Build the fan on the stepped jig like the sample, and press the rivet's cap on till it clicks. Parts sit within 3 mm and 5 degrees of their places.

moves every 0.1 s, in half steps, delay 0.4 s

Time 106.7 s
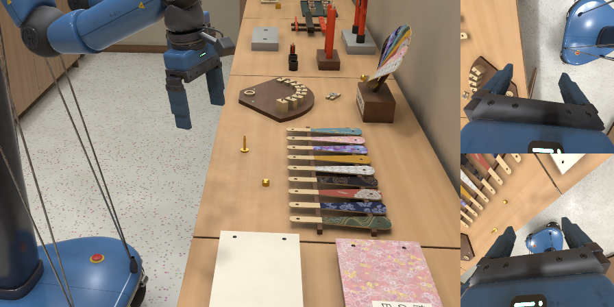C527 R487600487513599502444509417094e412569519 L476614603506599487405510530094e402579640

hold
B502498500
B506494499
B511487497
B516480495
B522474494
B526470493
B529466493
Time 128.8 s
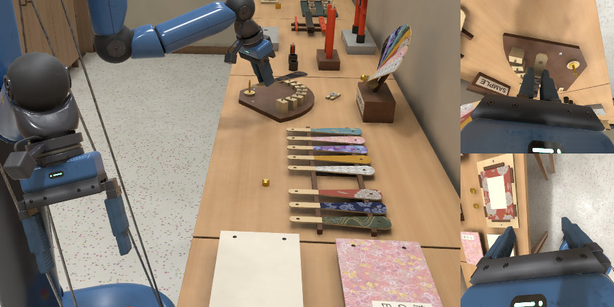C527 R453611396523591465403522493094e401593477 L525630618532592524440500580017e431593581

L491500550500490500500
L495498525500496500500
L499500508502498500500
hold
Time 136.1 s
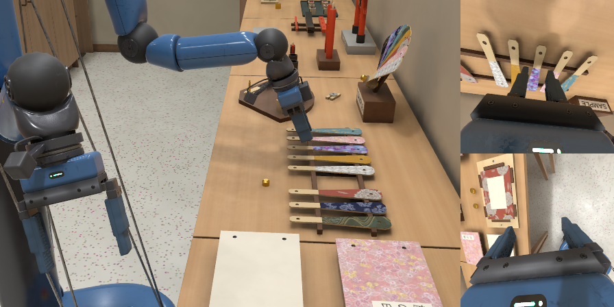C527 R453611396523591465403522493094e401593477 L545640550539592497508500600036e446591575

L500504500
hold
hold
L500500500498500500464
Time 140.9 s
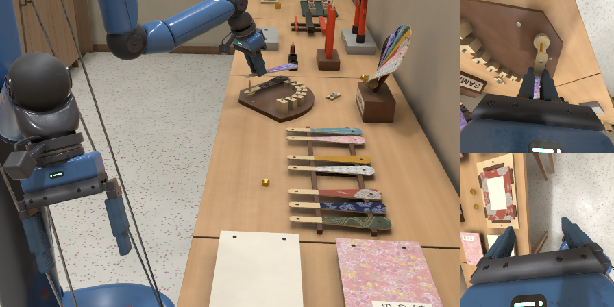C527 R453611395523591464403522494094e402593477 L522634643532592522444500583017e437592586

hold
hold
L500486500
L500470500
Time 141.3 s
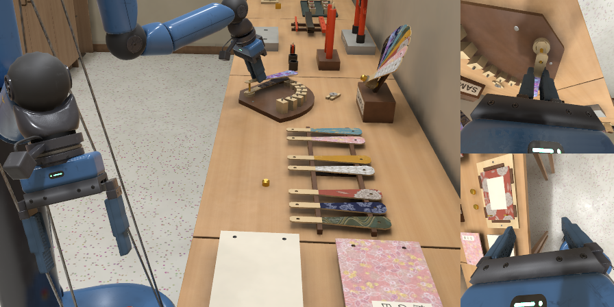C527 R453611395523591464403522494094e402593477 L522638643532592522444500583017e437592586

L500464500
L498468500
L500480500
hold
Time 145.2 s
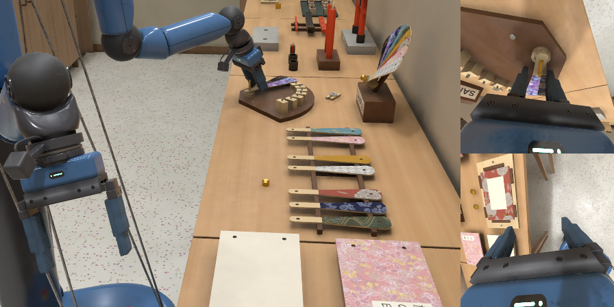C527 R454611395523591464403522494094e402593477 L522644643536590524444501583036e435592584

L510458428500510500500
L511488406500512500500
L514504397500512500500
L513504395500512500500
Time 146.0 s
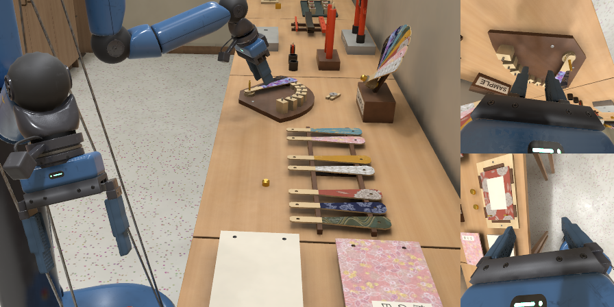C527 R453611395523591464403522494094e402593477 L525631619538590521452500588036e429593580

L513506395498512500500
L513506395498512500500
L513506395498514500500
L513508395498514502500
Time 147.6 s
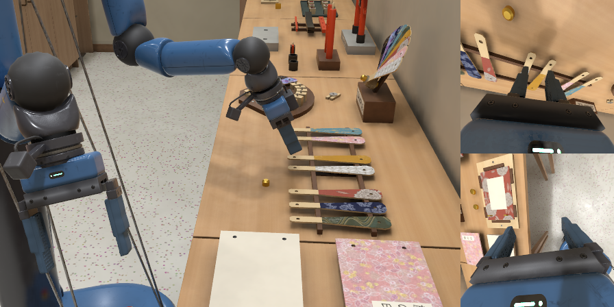C527 R454611395523591464403522494094e402593477 L535637529542591505489500599036e444591570

L511506406498512500500
L508504418498510500500
L506502441500508500500
L503500465
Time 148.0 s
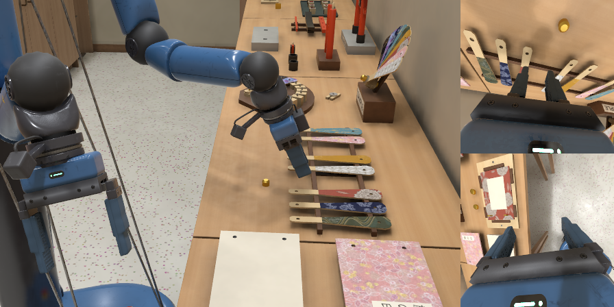C527 R453611395523591464403522494094e402593477 L538639503541591501500499600036e454586559

L502500486498502500500
hold
L500500502
hold
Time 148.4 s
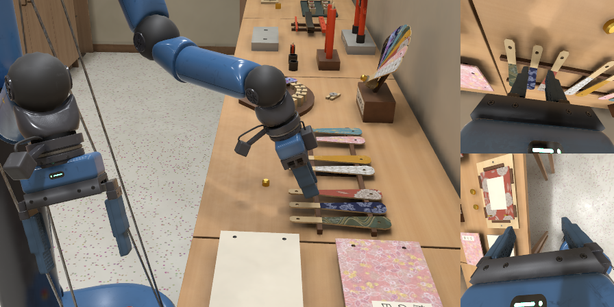C527 R454611395523591464403522494094e402593477 L540640487541591498507499600036e461580547

hold
hold
hold
L504516499
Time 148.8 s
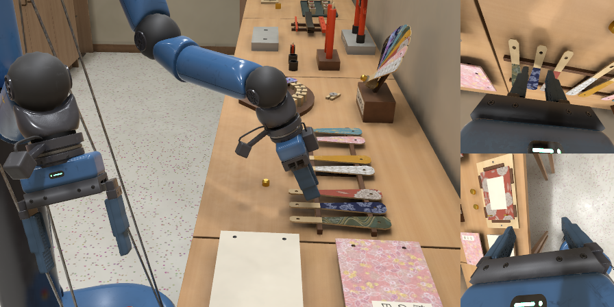C527 R453611395523591464403522494094e402593477 L540640486541591497507500600036e461579546

L508532499
L508534501
L504528499
L500516500
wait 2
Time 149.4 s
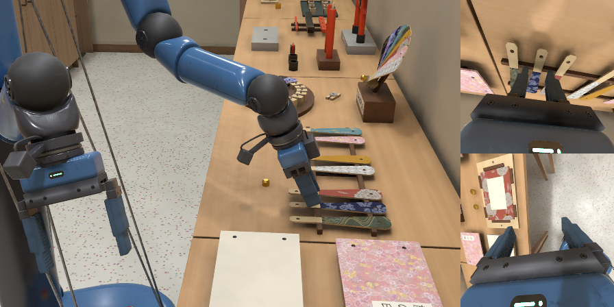C527 R453611395523591464403522494094e402593477 L541645486541591497507500600036e462579545

L500498500500502500464
hold
hold
hold
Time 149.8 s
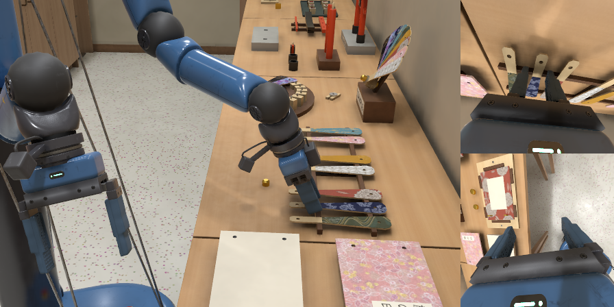C527 R454611395523591464403522494094e402593477 L542648486541591497507500600036e463578545

hold
hold
L500496500
L500480500
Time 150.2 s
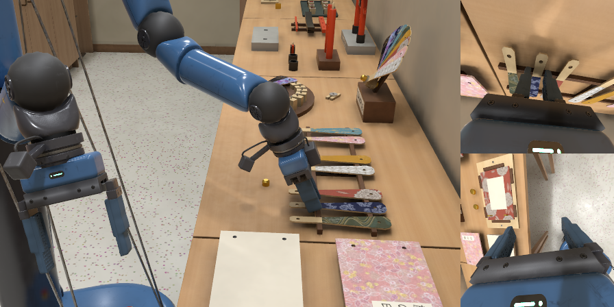C527 R454611395523591464403522494094e402593477 L542647486541591496508500600019e463578545

L498460502
L498434512502498500500
L496418529502496500500
L492436560500494500500
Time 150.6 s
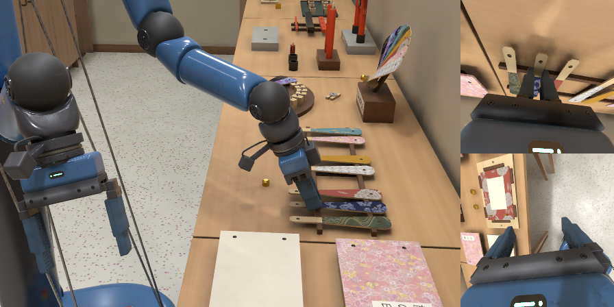C527 R453611395523591464403522494094e402593477 L542647486541591496508500600017e463578545

L491466590500492500500
L489488605500492500500
L487498607500490500500
L487502609500490500500
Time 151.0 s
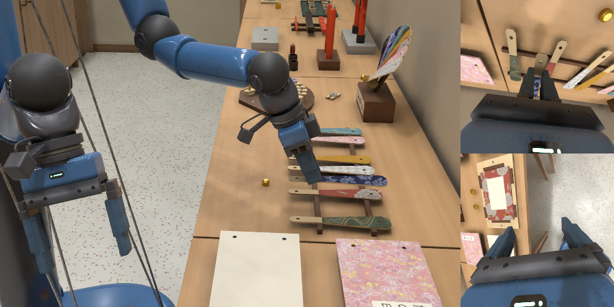C527 R454611395523591465403522494094e402593477 L541632490541591497507500600017e461580548

L487502607502490500500
L487502605502490500500
L487500605500490500500
L487500605500492500500
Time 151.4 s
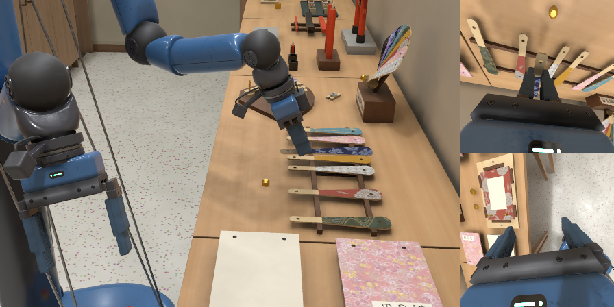C527 R454611396523591464403522494094e402593477 L538629513541591499500501600017e453587561

L487502605502492500500
L487502605502490500500
L487500605502490500500
L487500605500490500500
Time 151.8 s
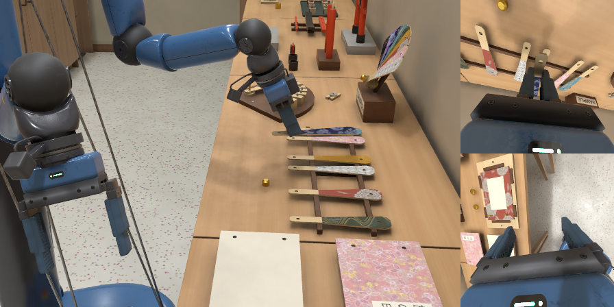C527 R453611395523591465403522494094e402593477 L535630536541591502493501600017e444591572

L487500605500490500500
L487500605502490500500
L487502605502492500500
L487502605500492500500
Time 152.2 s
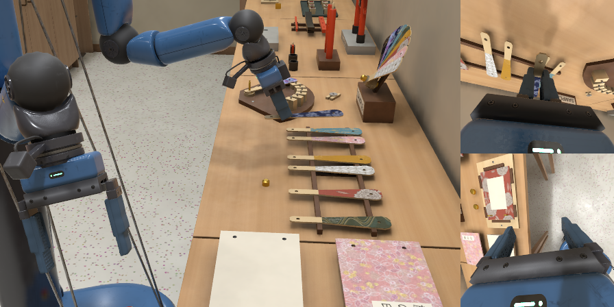C527 R453611395523591464403522494094e402593477 L533630559541591505487500599017e435592579

L489500605500490500500
L487500605502490500500
L486500603502490500500
L487500605502490502500
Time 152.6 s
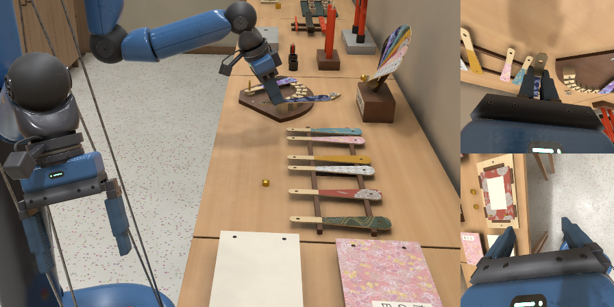C527 R453611395523591464403522494094e402593477 L530630583540591508480501598017e428593581

L487500605502490502500
L487502605500490500500
L489500605500490500500
L488500597502492500500
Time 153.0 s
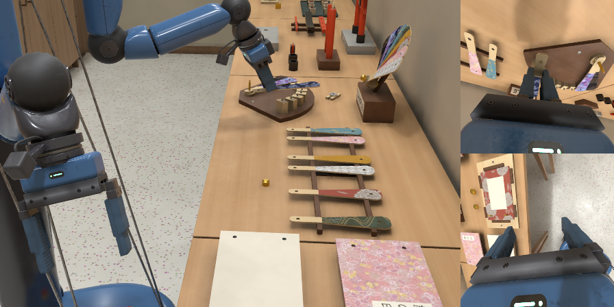C527 R453611395523591464403522494094e402593477 L527630603540591510474501597017e427593580

L490500584502494500500
L492500560500494500500
L495498535
L498498516
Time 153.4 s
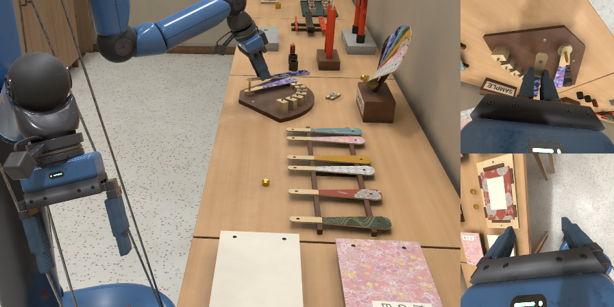C527 R453611395523591464403522494094e402593477 L524630626539591513467501594017e432593582

hold
hold
hold
hold
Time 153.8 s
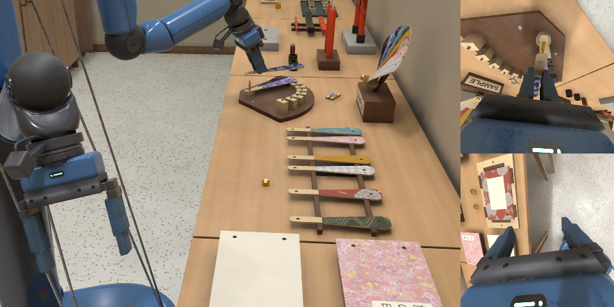C527 R454611396523591464403522494094e402593477 L523630641539591514463501593017e436592586

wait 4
L500512500
L500524500502502502500
L500528500
L500526500
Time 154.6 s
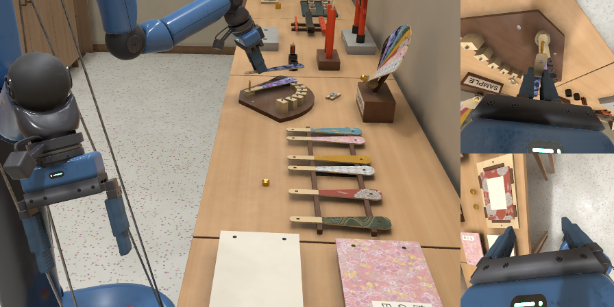C527 R453611395523591464403522494094e402593477 L523630641539591514463501593017e437592586

L500520500
L500514500
L500508500
hold
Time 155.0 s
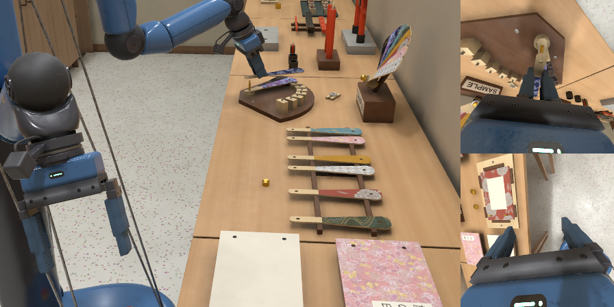C527 R453611395523591464403522494094e402593477 L523635641538591515464500593017e436592586

hold
L500510500
L498522500
L498522500
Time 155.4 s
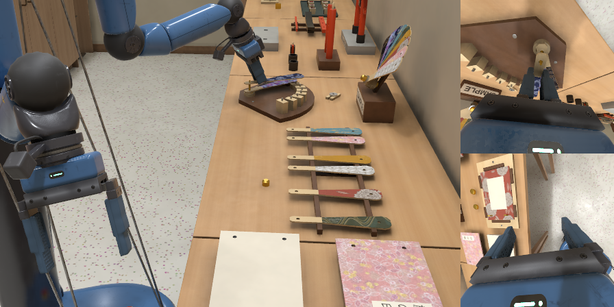C527 R453611395523591464403522494094e402593477 L523638641538591515464500593017e436592585

L500516500
L500510500
hold
hold
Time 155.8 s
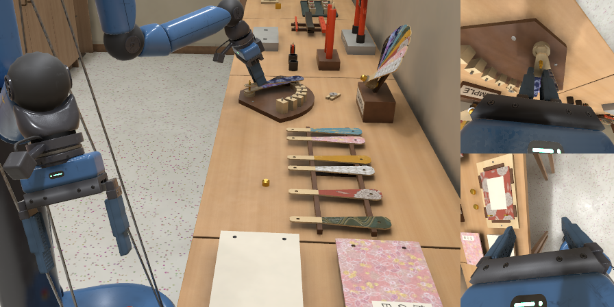C527 R453611395523591464403522494094e402593477 L523641641538591515464500593017e436592585

L500498500500500500519
hold
hold
hold
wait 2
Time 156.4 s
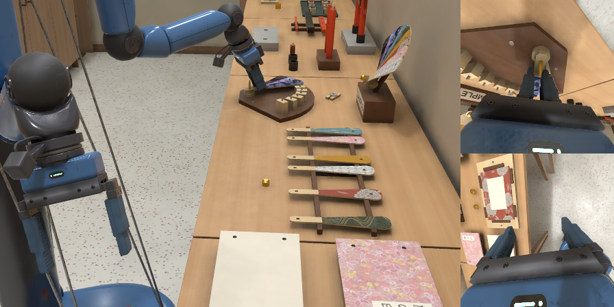C527 R453611395523591464403522494094e402593477 L523643641538591515464500593017e436592585

L500496500
L500482500
L502466498
L506448483500504500500
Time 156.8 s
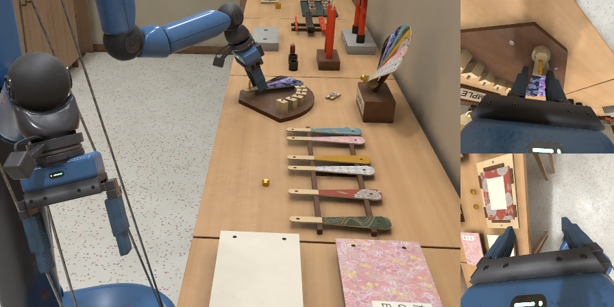C527 R453611395523591464403522494094e402593477 L523643641538591515464500593036e436592585

L513438464498508498500
L523460436498512500500
L532490415500516502500
L535502406500518502500
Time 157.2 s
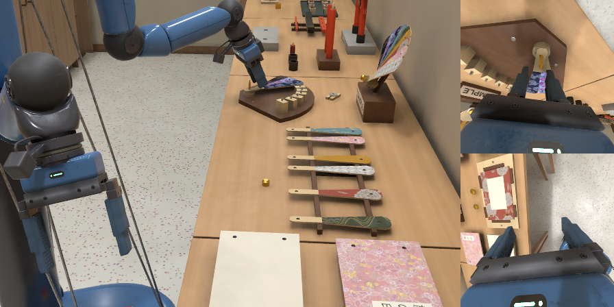C527 R454611395523591464403522494094e402593477 L523639641538591515464500593036e436592585

L535504406498518500500
L535504406498520500500
L535506406498520500500
L535506406500518500500
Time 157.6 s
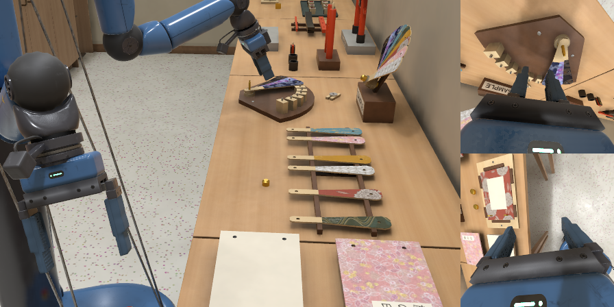C527 R453611395523591464403522494094e402593477 L527631630539591512471500596036e435592584

L533508406500518500500
L533514406498518502500
L534520410498518502500
L531526421500516500500
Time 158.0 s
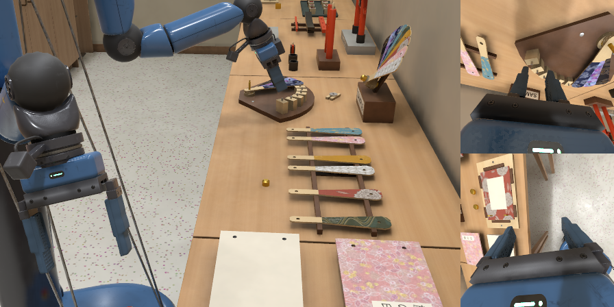C527 R453611395523591464403522494094e402593477 L535632607540592505487500599036e436592582

L525528434500514500500
L516522453498510500500
L510512472498506500500
L502504488
